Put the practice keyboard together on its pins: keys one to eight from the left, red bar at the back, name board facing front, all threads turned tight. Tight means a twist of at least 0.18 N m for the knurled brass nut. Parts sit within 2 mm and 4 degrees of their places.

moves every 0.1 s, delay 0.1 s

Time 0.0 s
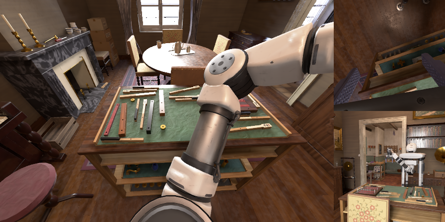C542 R592548257500600500400500508110e537532314 E505542

hold
R500497500
R500491500e500491500
R500483500e500482500
R500476500e500477500
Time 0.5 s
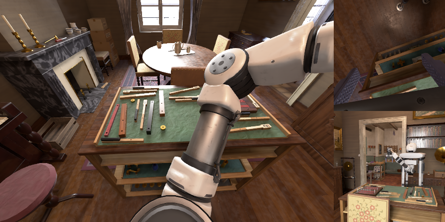C542 R592547256500600500400500508110e537533313 E505542

R500473500e500476498
R500477500e500478499
R500479500e500479500
R500480500e500480501
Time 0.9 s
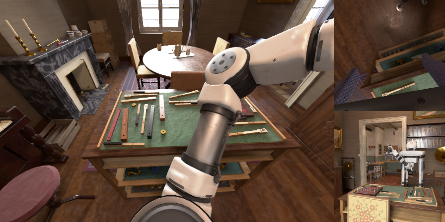C542 R592546257500600500400500508110e537533313 E505542

R500484500e500481502
R500493500e500489502
hold
hold
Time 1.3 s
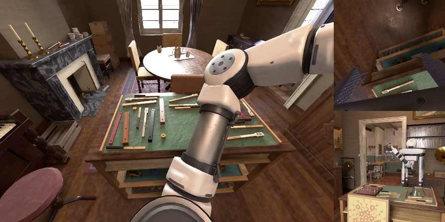C542 R592548257500600500400500508110e537533314 E505542

hold
hold
hold
B502497503
B507492507
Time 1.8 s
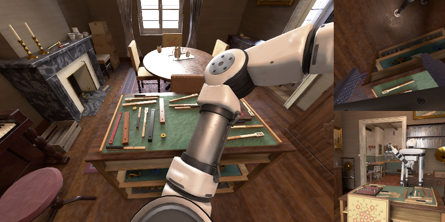C542 R592548257500600500400500508110e537532314 E505542

B513485513
B519479519
B524473524
B528469528
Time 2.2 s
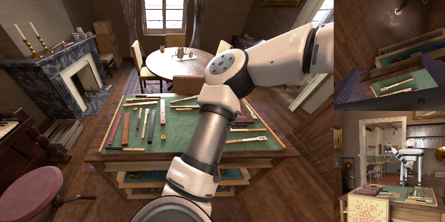C542 R592548257500600500400500508110e537532314 E505542

B531465531
B534463534
B536461536
B537460537
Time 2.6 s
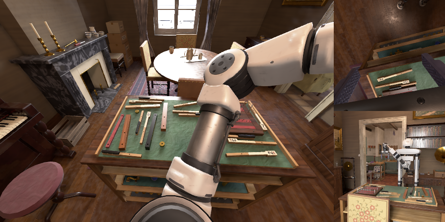C542 R592548257500600500400500508110e537532314 E505542

B536459537
B535461536
B534463534
B531466531
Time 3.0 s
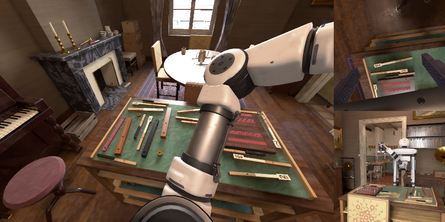C542 R592548257500600500400500508110e536532314 E505542

B527470527
B523474523
B518480518
B512486513
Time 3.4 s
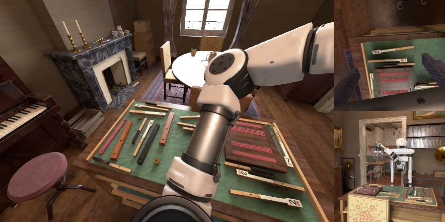C542 R592548257500600500400500508110e536532313 E505542

B507492507
hold
hold
hold
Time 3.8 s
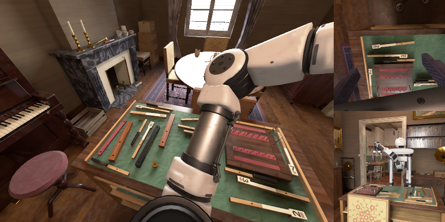C542 R592548257500600500400500508110e537532313 E505542

hold
hold
E499501
E491509
E479521
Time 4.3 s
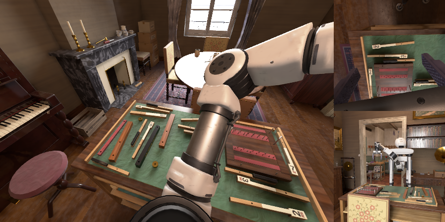C542 R592548257500600500400500508110e537532313 E505542

E473527
hold
hold
hold
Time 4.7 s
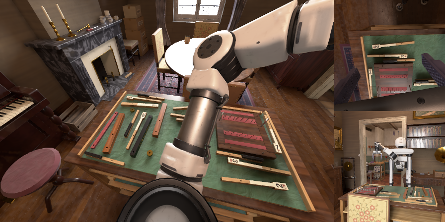C547 R589546265500600500400500499110e529530317 E500547

hold
hold
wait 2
R500500503500499500500
R500500509500497500460
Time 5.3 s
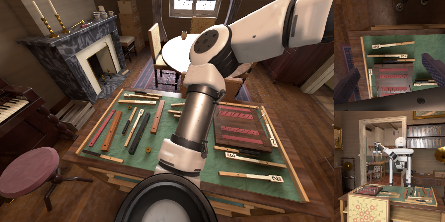C548 R589546267500600500400500497110e528530318 E499547

R501500521500494500460
R502500535500490500460e482500506
R503500549500485500500e475498506
R503500558500482500500e474498506
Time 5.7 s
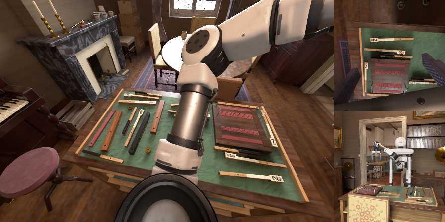C548 R590546278500600500401500486105e523531320 E499547

R502500562501481500460e477499504
R502501563501481500460e481498502
R503500563501481500460e487498501
R504500563501481500460e492497500
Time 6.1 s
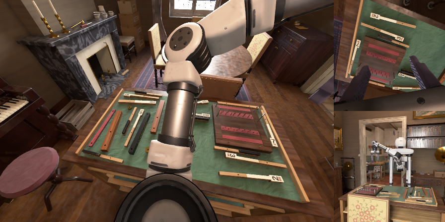C548 R591545304500600500409500459070e514530321 E499547

R503500563501481500460e497498499
R503501564501481500473e503499498
R503503563501481500500e508501499
R504511563501480500500e512505502
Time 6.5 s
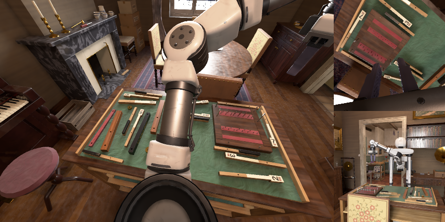C548 R592546331500600500424500435029e513529321 E499547

R504535563501480500500
R504562563501481500500
R504583564501481500500
R504593563501481500500
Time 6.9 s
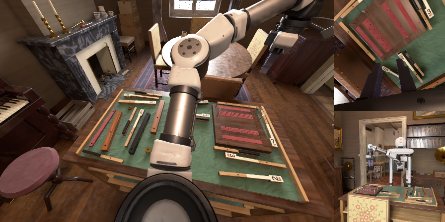C548 R593564358500600499446499416026e516537325 E499547

R504598561501481499500
R504598559501482499500
R504596551501485500500
R504589541501488500500
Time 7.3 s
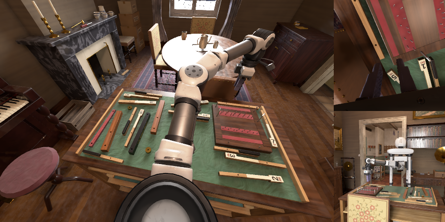C548 R594605384500600499471499404026e521557332 E499547

R504566526501492500500
R503540513502496500500
R503518504
hold
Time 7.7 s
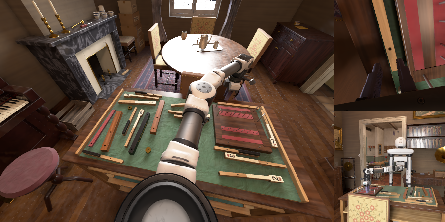C548 R595629394499600500481500402026e531572331 E499547

R501500500500500499500
hold
R501501500
R501506497
